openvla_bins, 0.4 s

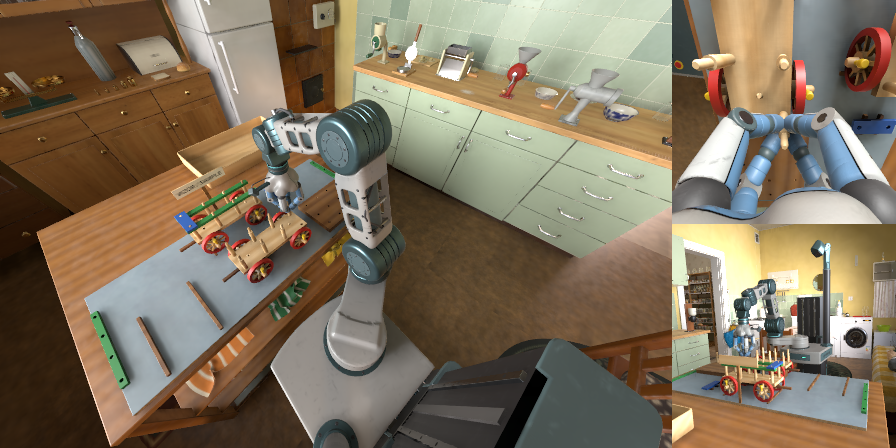R -168 -63 775, -1 61 80, -5 -79 60, 7, tips 0 -12 157, 12 0 157, 0 13 157, -14 0 156. Base. Camera 1490, 0 -62 -79

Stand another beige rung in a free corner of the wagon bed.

128 128 128 128 128 128 14 128 115 134 146 128 138 128 147 138 111 128 137 128 128 128
